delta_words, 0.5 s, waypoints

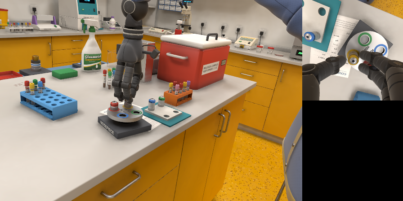R -42 280 768, 1 100 0, -37 0 -93, 27, tips 0 -25 177, 15 23 178, -15 24 178. Base. Camera 380, 4 36 93, 99 -10 0

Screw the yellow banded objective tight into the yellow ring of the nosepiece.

R left 3 tipnear 1 ccw 56 open 2t500500500i500501500m500501500
